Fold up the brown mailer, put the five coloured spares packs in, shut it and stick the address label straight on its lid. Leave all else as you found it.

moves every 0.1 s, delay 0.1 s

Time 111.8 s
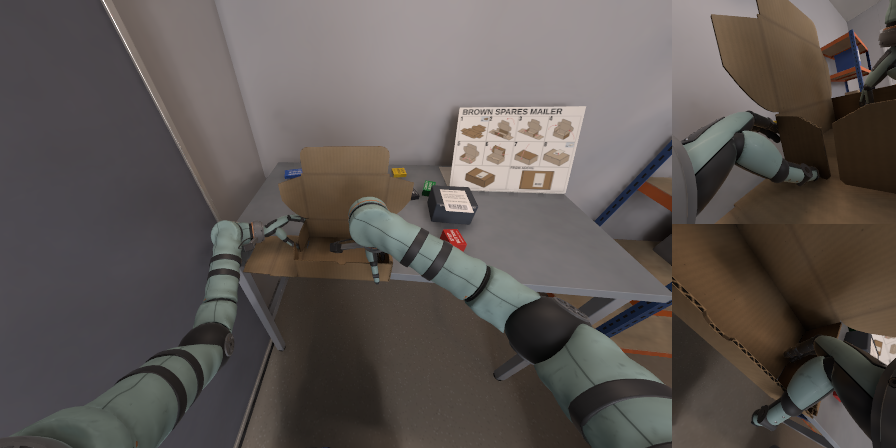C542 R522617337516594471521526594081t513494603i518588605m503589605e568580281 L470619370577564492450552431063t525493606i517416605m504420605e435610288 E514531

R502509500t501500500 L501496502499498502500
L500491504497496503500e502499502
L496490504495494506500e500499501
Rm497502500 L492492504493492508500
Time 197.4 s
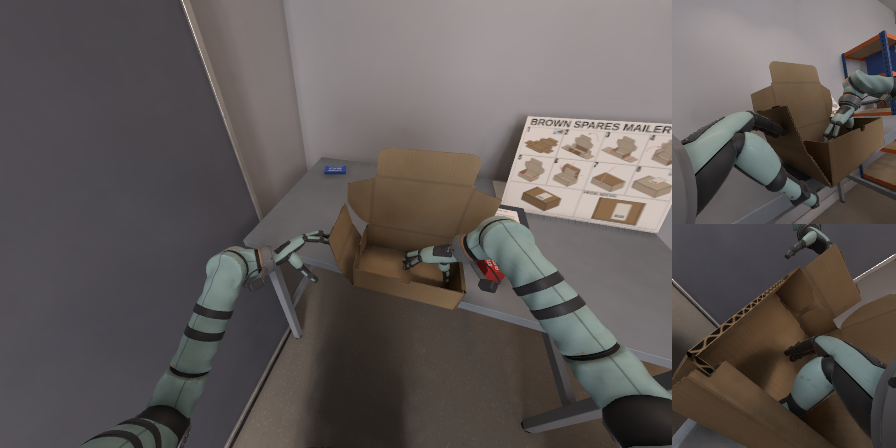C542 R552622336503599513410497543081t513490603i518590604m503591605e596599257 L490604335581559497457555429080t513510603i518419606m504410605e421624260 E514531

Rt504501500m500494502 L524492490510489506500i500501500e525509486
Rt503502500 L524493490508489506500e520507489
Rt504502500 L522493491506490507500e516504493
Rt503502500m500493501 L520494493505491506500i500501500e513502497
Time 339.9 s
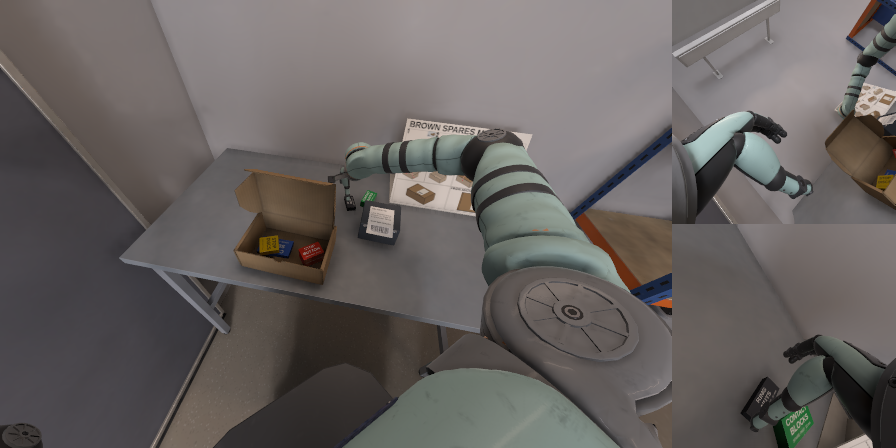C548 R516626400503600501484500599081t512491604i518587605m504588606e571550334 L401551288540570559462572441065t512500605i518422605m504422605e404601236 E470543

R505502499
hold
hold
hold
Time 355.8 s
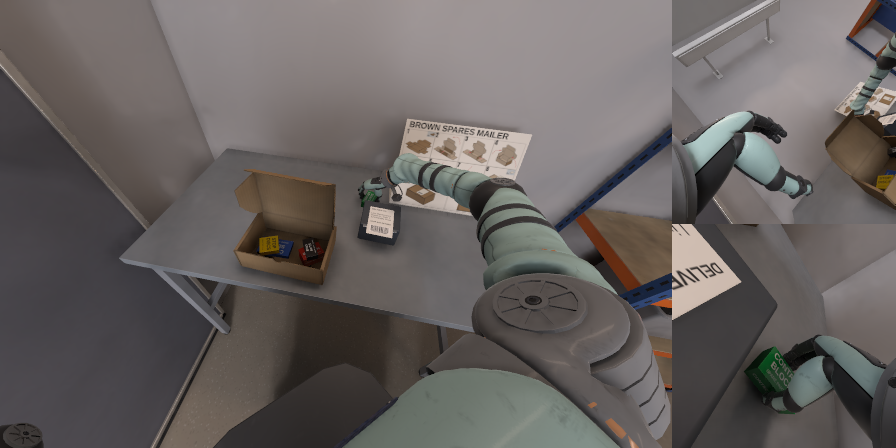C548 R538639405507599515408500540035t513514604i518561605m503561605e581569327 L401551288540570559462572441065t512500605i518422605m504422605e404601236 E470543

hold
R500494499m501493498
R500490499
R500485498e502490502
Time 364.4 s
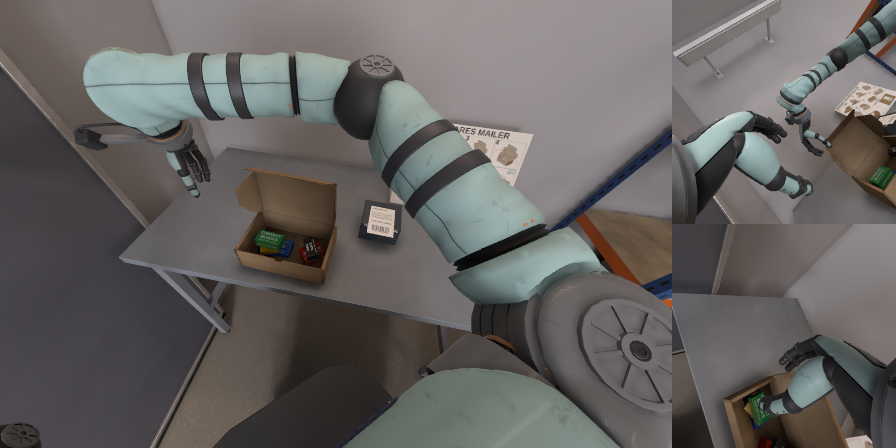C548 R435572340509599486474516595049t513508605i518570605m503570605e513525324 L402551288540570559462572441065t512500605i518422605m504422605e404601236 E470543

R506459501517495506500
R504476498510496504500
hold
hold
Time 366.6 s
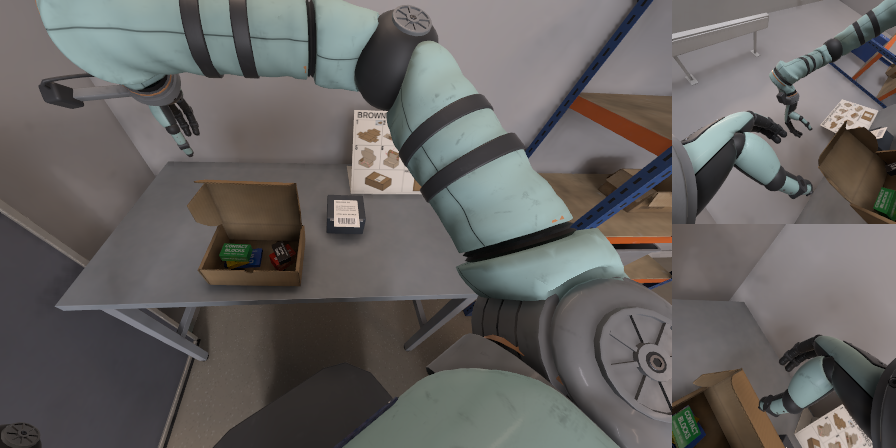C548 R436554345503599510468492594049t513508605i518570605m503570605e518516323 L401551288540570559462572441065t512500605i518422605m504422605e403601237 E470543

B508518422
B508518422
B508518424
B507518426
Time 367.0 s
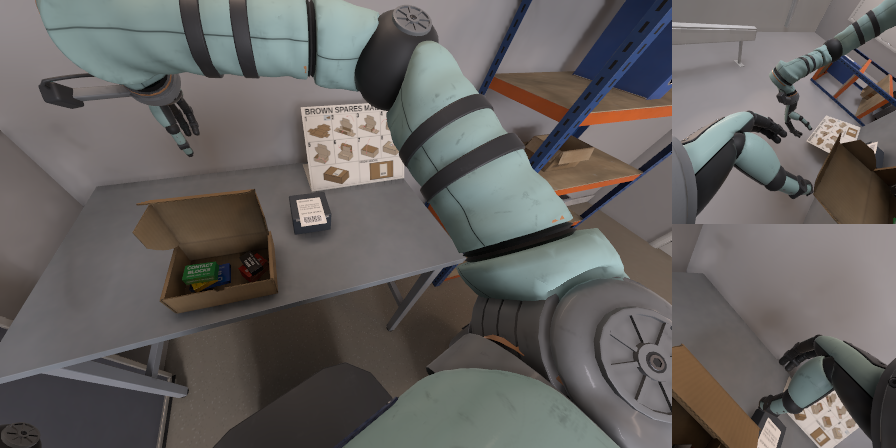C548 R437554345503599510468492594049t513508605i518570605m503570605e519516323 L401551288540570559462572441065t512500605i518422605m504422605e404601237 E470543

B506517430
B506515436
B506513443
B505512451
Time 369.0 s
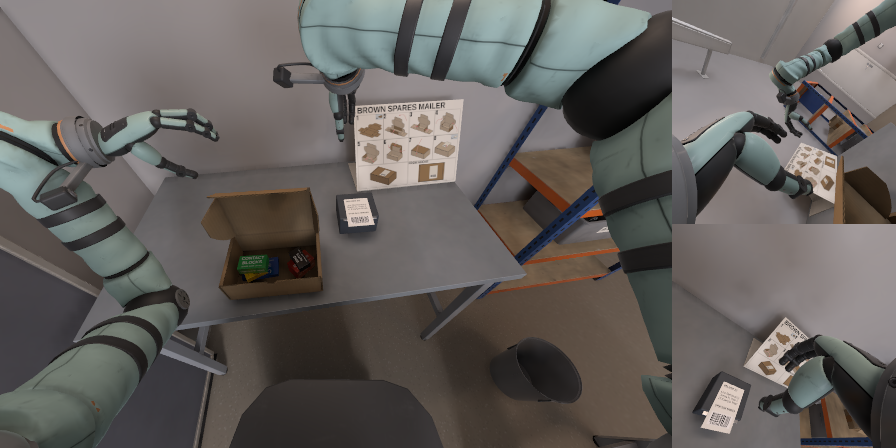C549 R514554360508599506527492596049t513508605i518570605m503570605e569516296 L453551334567570526436572473065t512500605i518422605m504422605e426601290 E505543

E569500
hold
hold
hold
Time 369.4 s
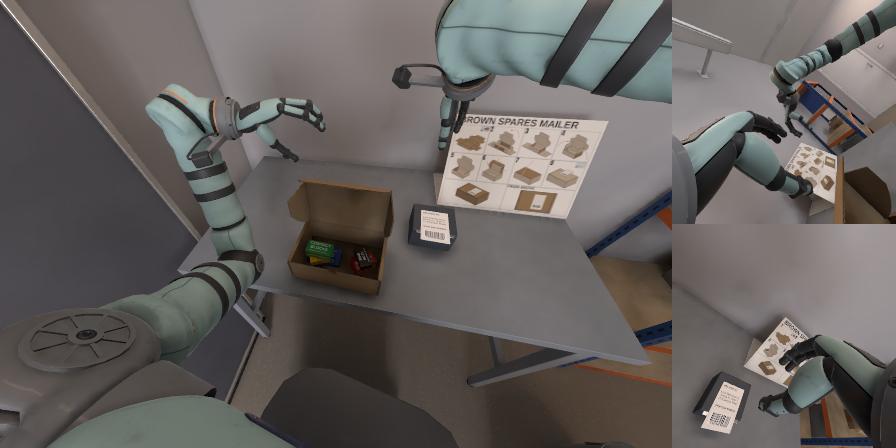C549 R552554351509599504554492584049t513508605i518570605m503570605e586516273 L486551343572570505431572493065t512500605i518422605m504422605e447601309 E522543

hold
hold
hold
R499497498501498501500i500501500m500501500 L499500500499500501500t500501500i500499500m500499500
R492487495508491504500t500494500i500507500m500507500 L490509510493499505500t500506500i500493500m500494500
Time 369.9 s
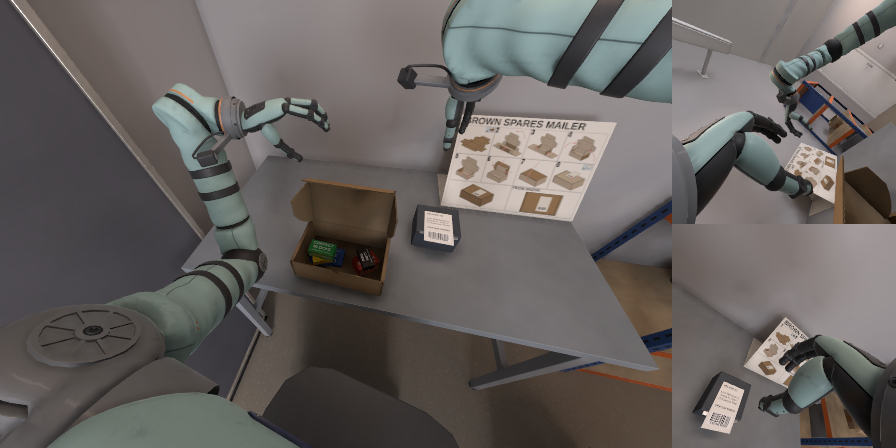C549 R553554350509599504554492584049t513508605i518570605m503570605e586516272 L487551343572570504431572494065t512500605i518422605m504422605e448601310 E522543

R485478492515482508500t500488500i500512500m500512500 L481518521487498509500t500507500m500493500
R483483491515476512500t500486500i500514500m500514500 L478522524485497510500i500495500m500494500e473493503
R486495492512474513500 L479523524485497510500e478492503
R490507494509473513500 L484525523486497510500e481492503
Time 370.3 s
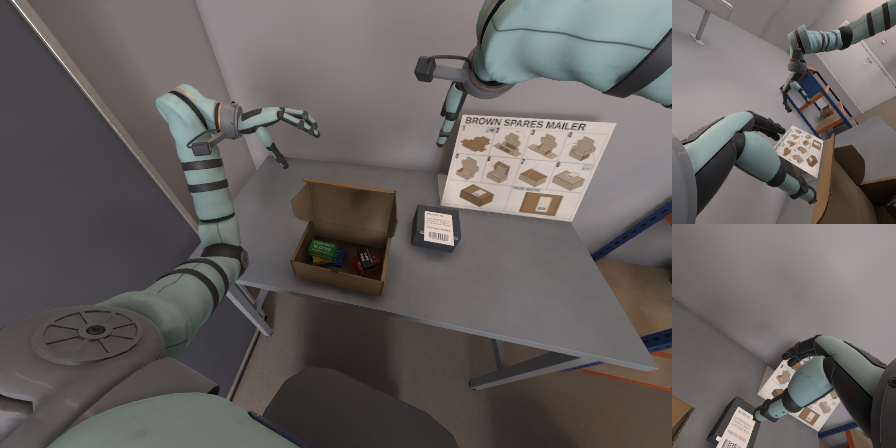C549 R546548348492597523531481593075t513495605i518584606m503583606e597519268 L478560352563578492423560479079t512507604i518414605m504415605e438599311 E522543

R493517496507472513500 L488527521487497510500e486494502
R495529497505471513500 L492528517489498509500e492496501
R495540497503471513500 L496528514490498508500e497498501
R495547497502471514500 L498528513490497508500e501499501
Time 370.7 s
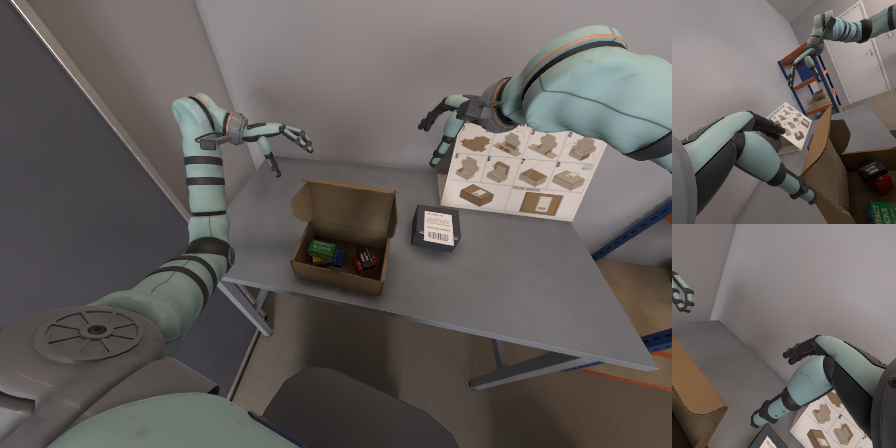C549 R541558347465591522494474596080t513493604i518586605m503585605e609536263 L473573361552582478416543466079t512507604i518415605m504414605e431596311 E522543

R494550498501471514500 L499526511491498507500
R494547499500474513500 L500515506495499504500
R494540499500477512500 L500504501
R496523499500486507500
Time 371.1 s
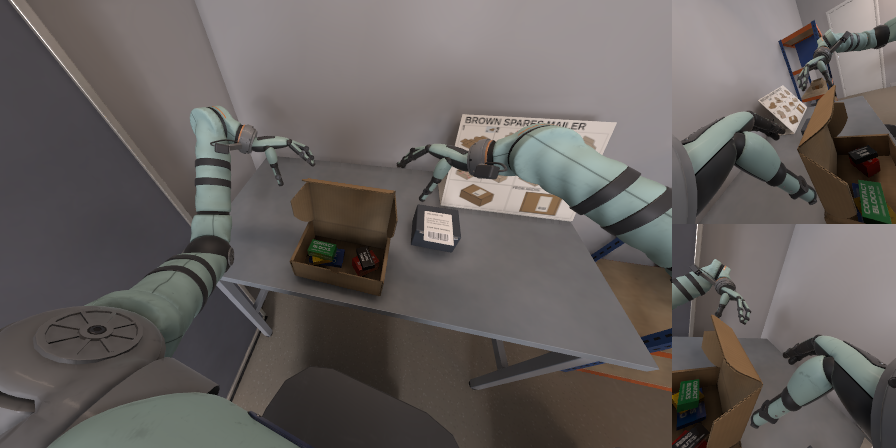C549 R538578346443582503461470587080t513493604i518586605m503585605e610560262 L472582365546583469414533460079t512507604i518415605m504414605e430596312 E522543

R499507498
hold
hold
hold
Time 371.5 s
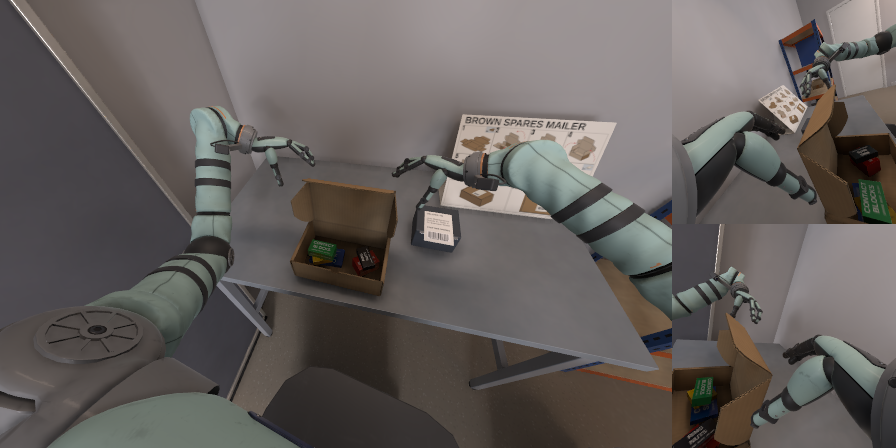C549 R537582346440580498455468583080t513493604i518586605m503585605e607568263 L472582365546583470414533460079t512507604i518415605m504414605e431596312 E522543

hold
R500499500
R501499500 L501498499
hold
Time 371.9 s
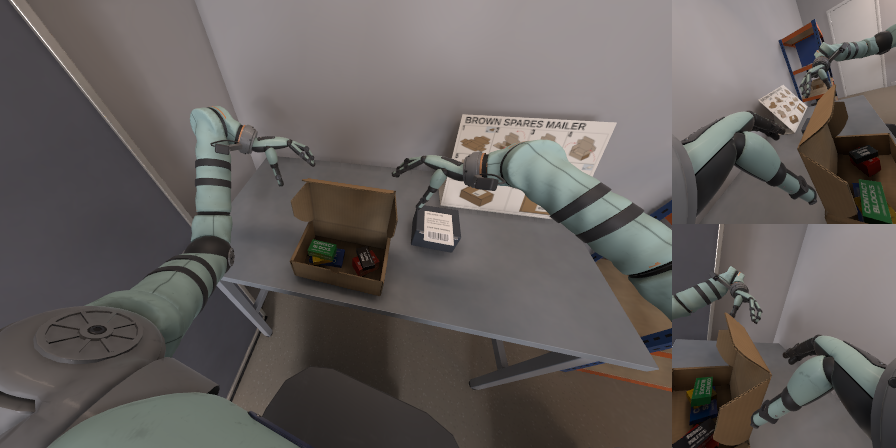C549 R537583346440580498455468583080t513493604i518586605m503585605e607568263 L472582365546583470414533460079t512507604i518415605m504414605e431596311 E522543

hold
hold
Le489496500
Le475492498
Le469488497
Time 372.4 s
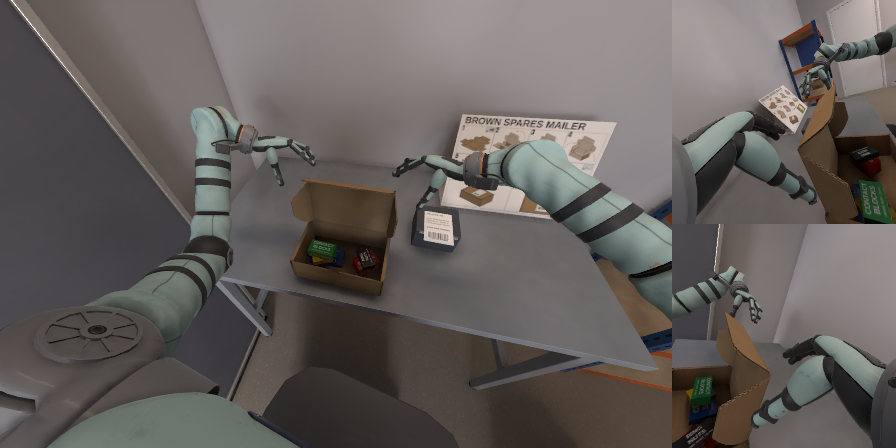C549 R537583346440580498455468583080t513493604i518586605m503585605e607568263 L472582365546583470414533460079t512507604i518415605m504414605e429595311 E522543

Le468485497
Le469483497
Le476484498
hold
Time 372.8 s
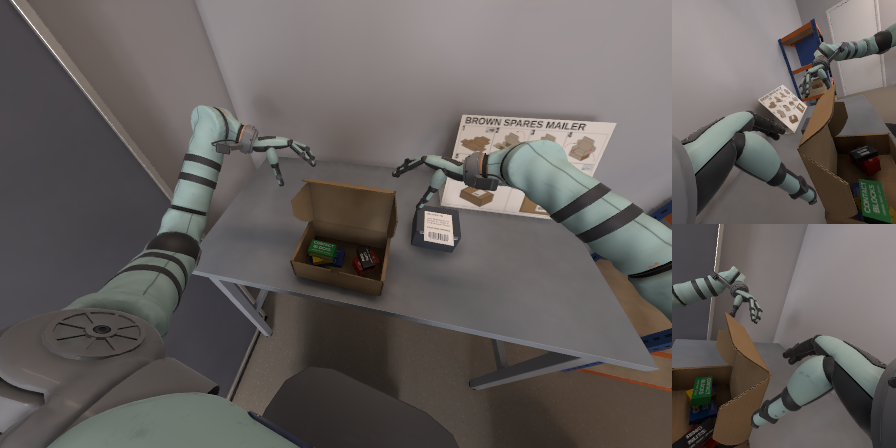C549 R538583346440580498455468583080t513493604i518586605m503585605e607568263 L473582365546584470414532460079t512507604i518415605m504414605e415589310 E522543

hold
hold
R493507499501498500500 L506507496501501501500
R486517500502497498500 L512516493502502501500
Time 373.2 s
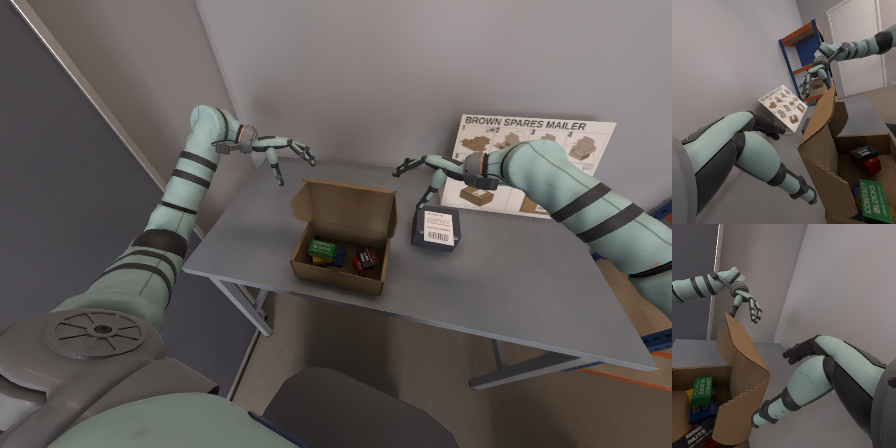C549 R538583346440580498455468583080t513493604i518586605m503585605e607568263 L472582365546583470414533460079t512507604i518415605m504414605e412587309 E522543

R484520501502497497500 L514520493503502501500
R484518500502498497500 L514519493503502501500
R486513498503498497500 L512513491503501500500
R487508496504498497500 L510507490
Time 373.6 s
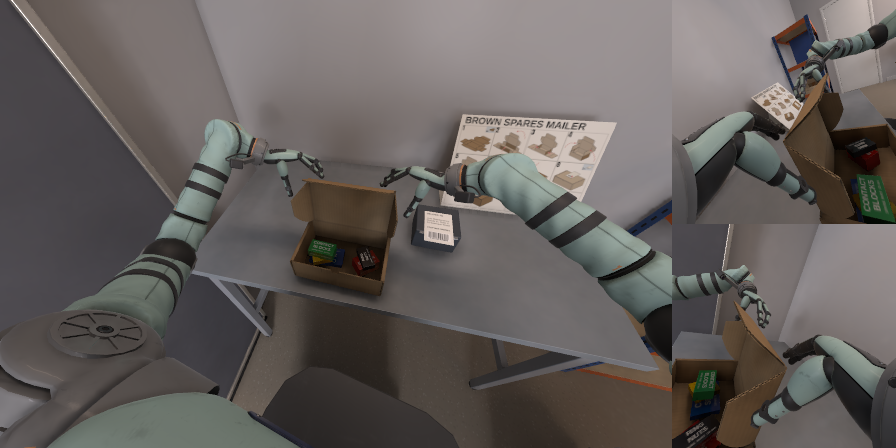C549 R531591347443582498451467581080t513493604i518586605m503585605e602572266 L478591363544585471413533464079t512507604i518415605m504414605e415593307 E522543

R488503494505499497500 L509503489502499499500
R489499493505499497500 L508500489502498499500
R490498493506499497500 L507499490501498499500
R491499492507500497500 L507499490502498498500
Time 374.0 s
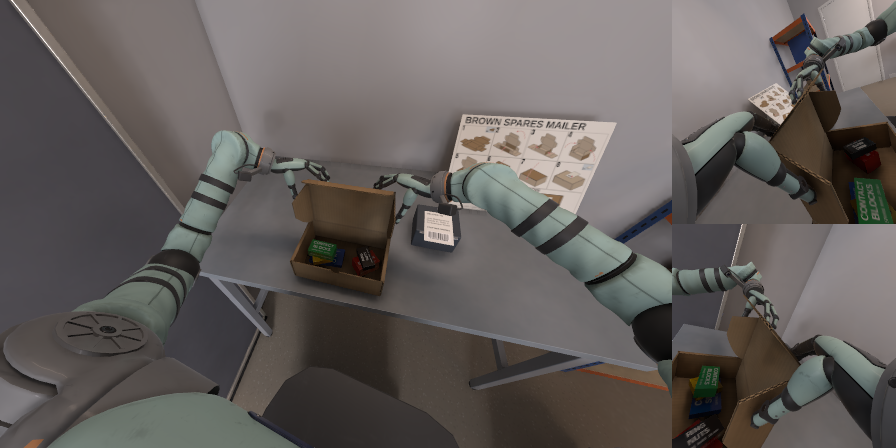C549 R526594346446584502447464577080t513493604i518586605m503585605e601574266 L482594359545586475414535464080t512507604i518415605m504414605e415597304 E522543

R492501489510500497500 L506499489504499498500
R493502486512500496500 L504499488506499498500
R494504483514501495500 L502501486510499497500t501499500
R494506481516501496500 L500502484513499497500
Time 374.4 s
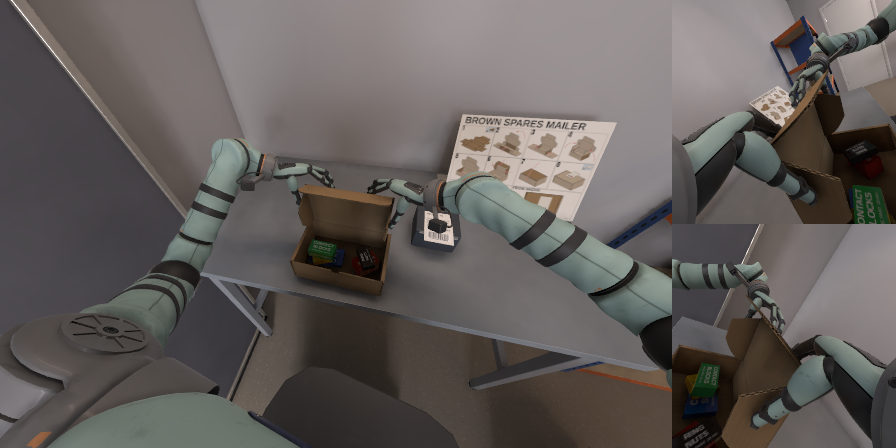C549 R522595342451586515445457571081t513492604i517586605m503585605e603575264 L484594355548586481415539464080t512508604i518415605m504414605e415601300 E522543

R495507481517500496500i501499500 L497504482515500496500
R495508481516499496500 L496505482515500495500t500498501
R495509482514499495500t500501500i501498500 L496507483515500496500e509523472
R496510483514498495500 L495508483515501496500t500498501
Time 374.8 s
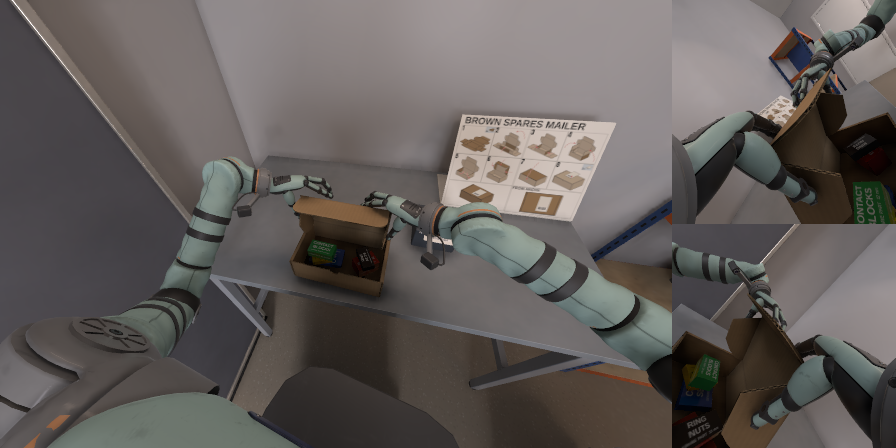C549 R520598335457583536442444559080t513493604i517586605m503585605e606584257 L483596349553585501419551473080t513508604i518415605m504414605e415610289 E522543

R497511484513498494500i501499500 L495509484514501497500
R497511485511497492500 L496509484513501498500
R497510487510495490500t500501500i501498501 L496509485512502499500
R497509489509493488500 L496509487512504501500
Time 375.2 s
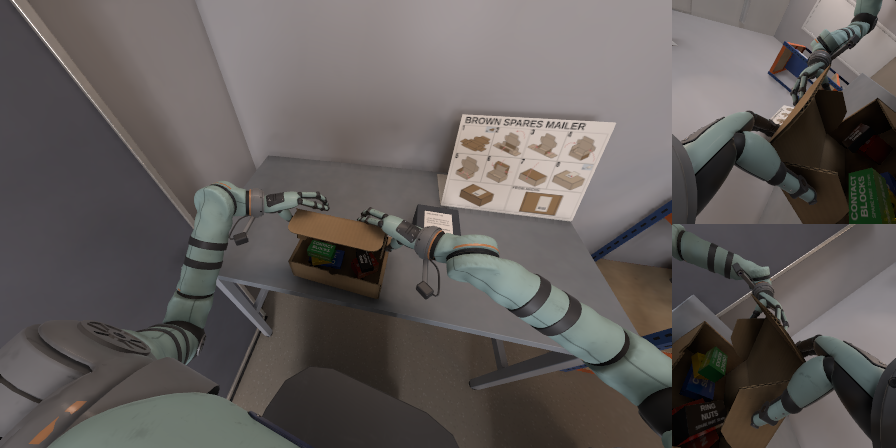C549 R519602329463578550435439546080t513493604i518586604m503585605e605593250 L481600342557580519421560486080t512507604i518415605m504414605e419619276 E522543

R498505493505495492500t500500501 L497509488513506503500
L499508489513507505500t501499500
R500500499500500499500 L500504493508504504500e503502496
L500500497503502502500e504501500
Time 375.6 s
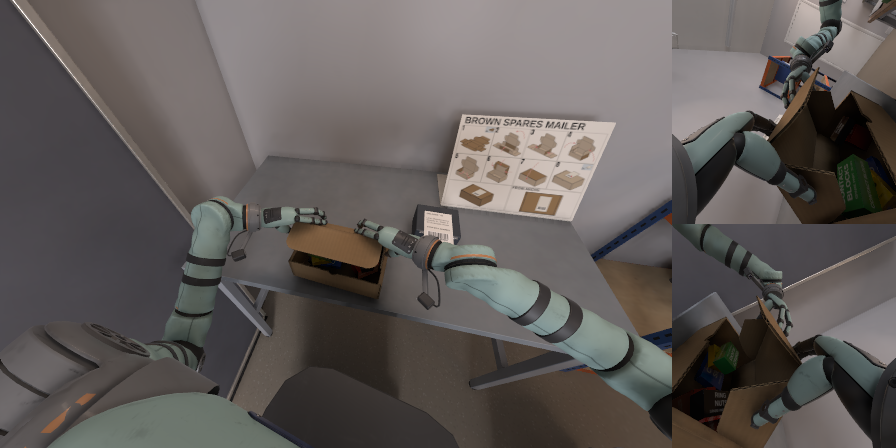C549 R518605327468577555426443536080t513493604i518586605m503585605e607591250 L480605338556577530418557504079t513506605i518415605m504414605e419621269 E522543

Ri499500500
Ri499501500 L501498499500500500500
R501498498500501501500
R507494494499504506500 Li501501500
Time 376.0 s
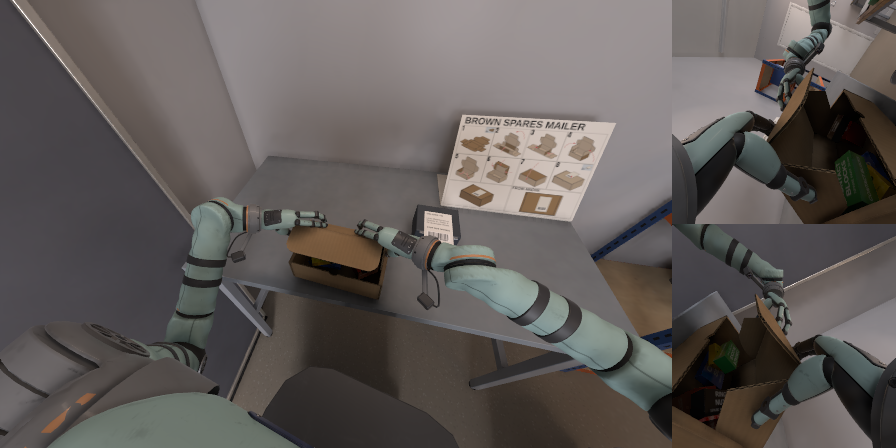C549 R518605327468577555426444537079t513493604i518585605m503585605e606591250 L480605337555577531417556507080t513506604i517414605m504414605e420622269 E522543

R512489489499507510500
R513479487499507510500
R510469489498507508500t500499500
R500470494490510505500 L500499499
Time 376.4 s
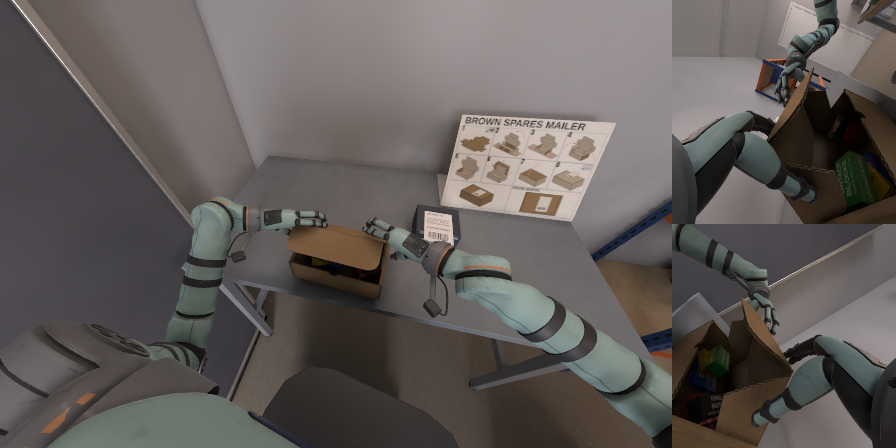C549 R522600323464575556436436543079t513494605i518586605m503585605e607597243 L480605338555577531418556506079t513506604i517415605m504414605e420622269 E522543

R489475498481513503500 Lt500500499
R484483501477515501500 Lt500499499
R483490503476516501500
R483493503475517501500 Lt500499500
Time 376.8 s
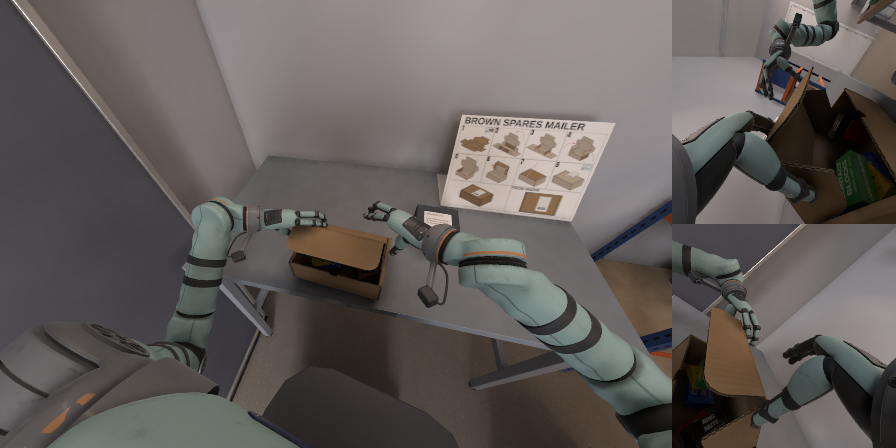C549 R519590322469585543450447568080t513493604i517586605m503585605e600597251 L480605338555577531417556506079t513506604i518414605m504414605e420622269 E522543

R483494503475517501500 Lt500498501
R483494503475517501500 Lt500496501i501502501
R484495503475517501500
R485496503476516501500 Li501503501
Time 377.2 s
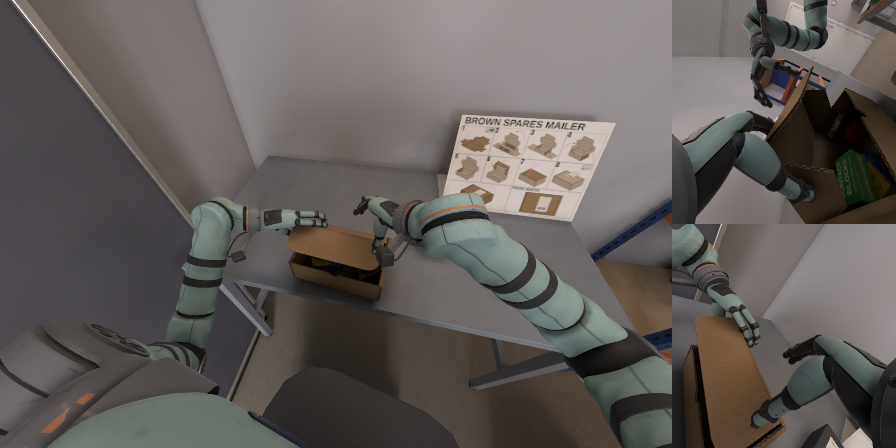C549 R512589323474596514471478593080t513493604i517586605m503585605e588589267 L480605338555577531417556506079t513505604i518413605m504414605e421622269 E522543

R485497503477516501500 Lt500498500
R487503503479514501500
R489510503484511501500e489481512 Li500503501
R493517503491506501500e497489505
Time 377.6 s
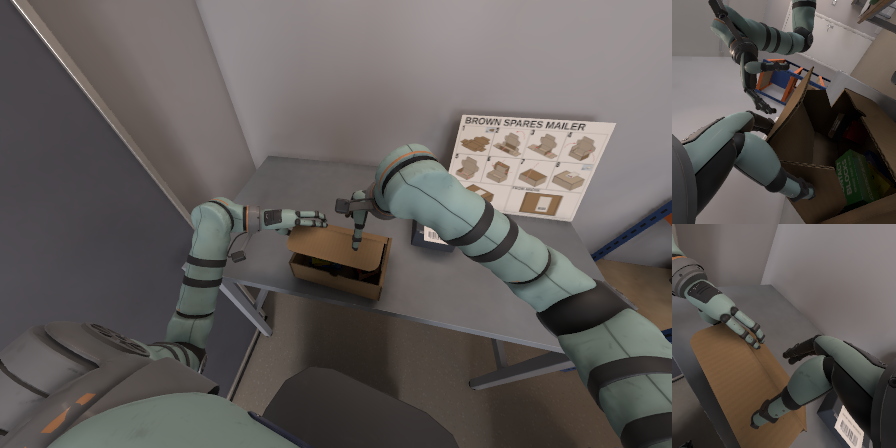C549 R505589324473595486494513599080t513493604i517586605m503585605e578577277 L480605338555577531418556506077t513504604i518414605m504414605e421622269 E522543

R497520502
R500519502502500500500
R501517502504500500500 Li500503501
R501514503506500500500
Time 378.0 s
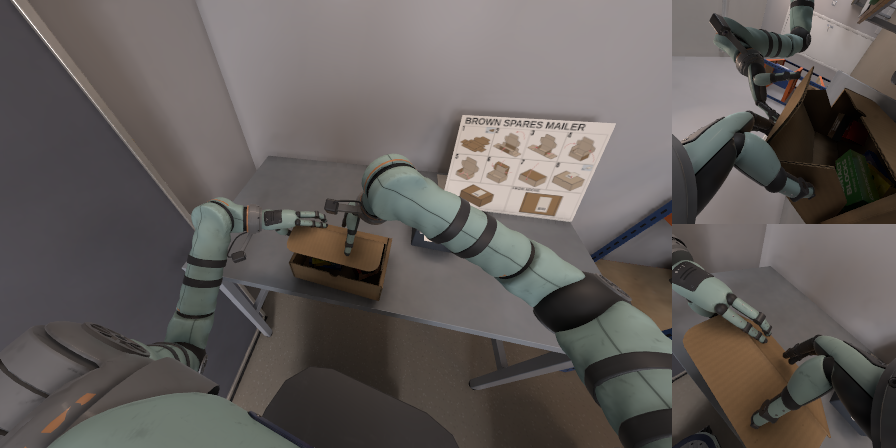C549 R503598326472594480500520598080t513493604i517586605m503585605e577577277 L480605338555577531418556506076t513503604i518414605m504414605e421622269 E522543

R502512503506500500500
R502507502504500500500
Li500501500
Rt499503501 Li500499499
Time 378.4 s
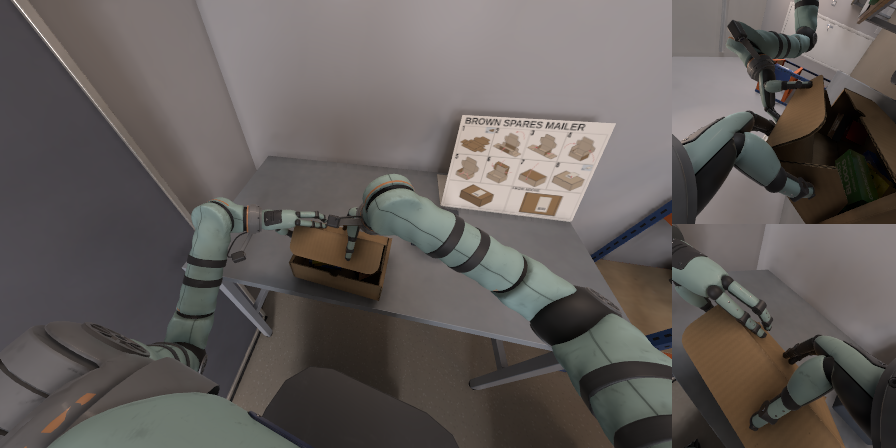C549 R503603327472595487500514599081t513491604i517586605m503585605e578582275 L480605338555577531417556506075t513503604i518416606m504414605e421622269 E522543

hold
L499498499499500499500i500497499
Rt499504501 L493495500497499496500i500496498
L485491503494499493500i501495498
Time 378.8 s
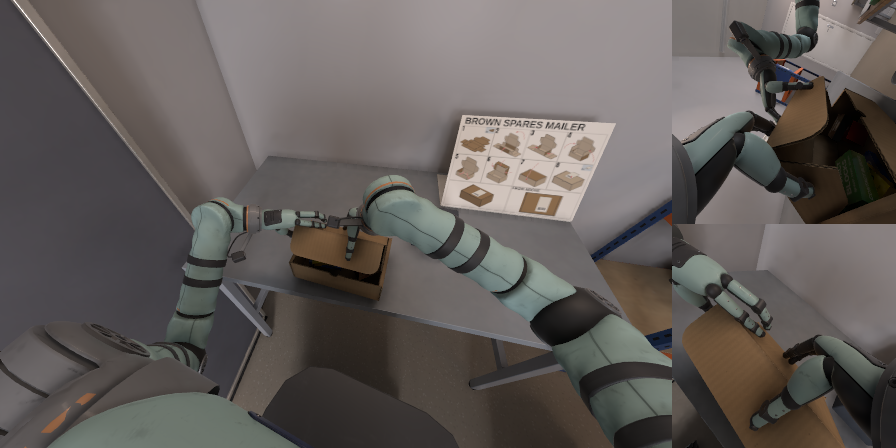C549 R503604328472595487500514599081t513491604i517586605m503585605e578582275 L480605338556577530418557506074t513503604i517418606m504414605e421622269 E522543

Rt499504501 L480486510493499492500t500503501i500496499
L481484519494499495500t500504501
L493486527494503503500t500504500i500498499
Rt499504501 L508491532493508511500e491471554
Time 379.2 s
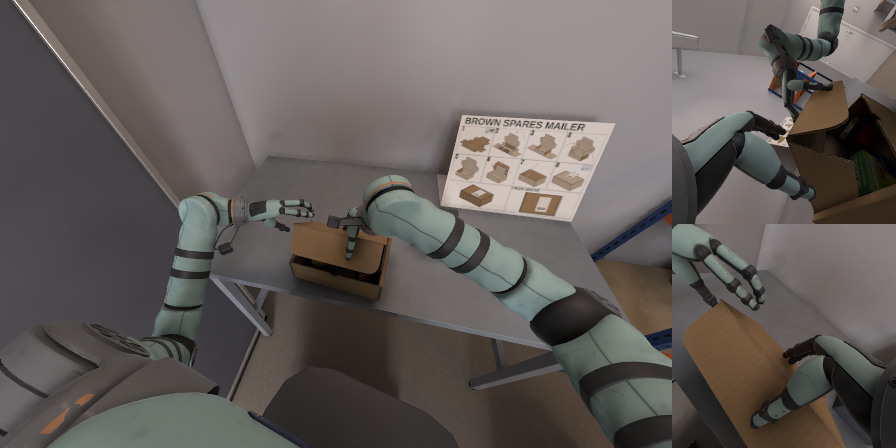C549 R503603328472595487500513599080t513492604i517586605m503585605e578582275 L472600343563574524424565499078t513505605i518415606m504414605e415618273 E522543

R501499499 L523499528491512517500e500467558
L534506520489514521500e510465556
L538509516489514522500
L539510515489514522500
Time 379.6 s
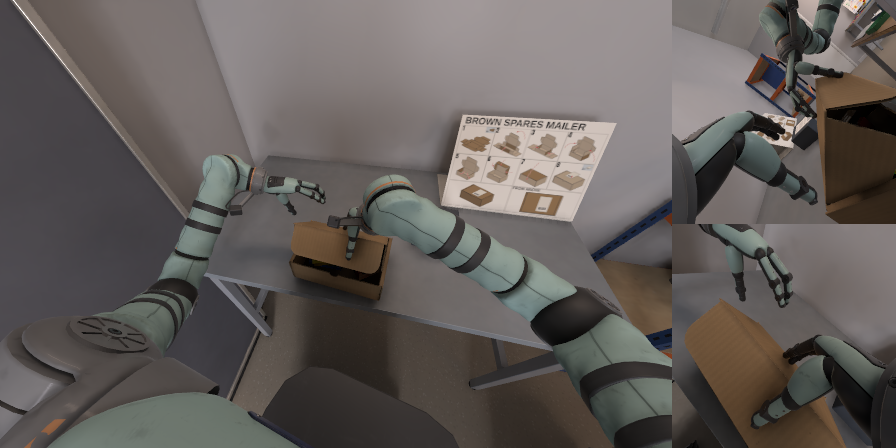C549 R503603327472595487500514599080t513493604i517586605m503585605e578582275 L480601354546589503411546506080t513507604i518415605m504414605e415604297 E522543

L539512515489514521500
L538515514489513520500
L534524508492510516500
L529534500496506511500
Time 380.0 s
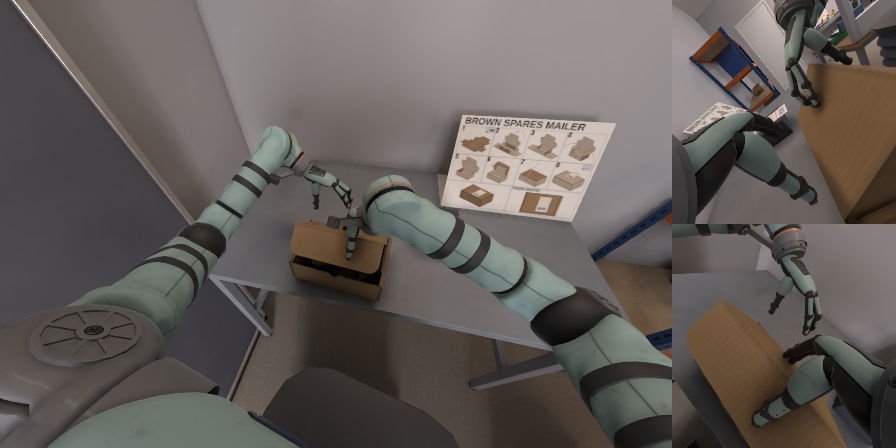C549 R503603327472595487500513599079t512494604i517586605m503585605e578582275 L495607360515596478404519520080t513507604i518415605m504414605e431588317 E522543

L523541494499503506500
L516542490
Rt499502501 L508530486
R500500499501500500500 L502515485
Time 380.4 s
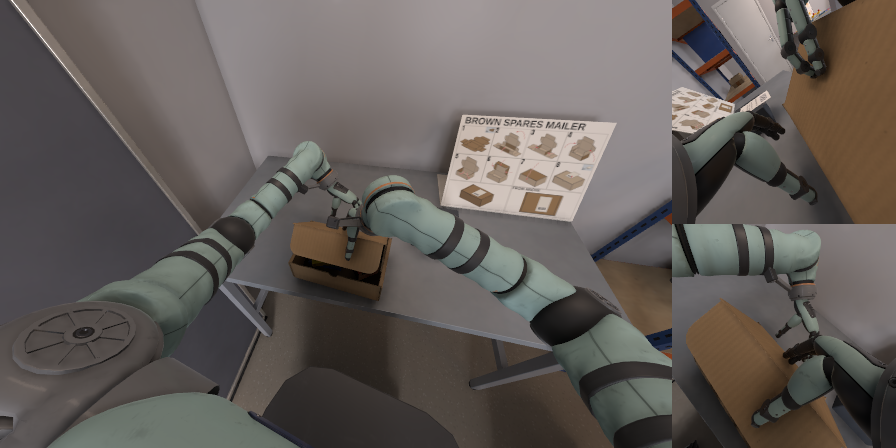C549 R503603327472595487500513599079t512494605i517586605m503585605e578582275 L505625359504596473404511525080t513507604i518415605m504414605e444590318 E522543

R501505499504500500500 L501505489
R502510499506500500500t500502501
R503511502505500500500
R503510505503500499500
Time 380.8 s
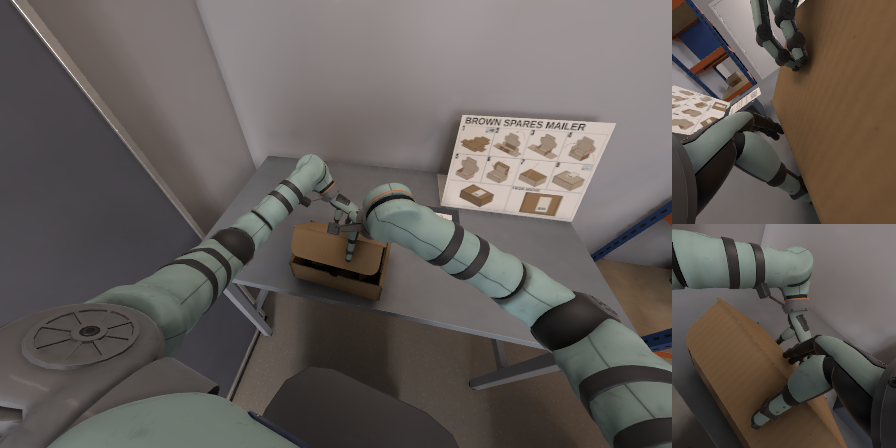C549 R503606327472596491500509600080t513493604i517586605m503585605e579584273 L505629355504597474404510525080t513507604i518415605m504414605e442594315 E522543

R503510507
R503510508t498504501 Lt500499500
R503510505503500500500
R502512501507501500500t499508502i500498500m500499500
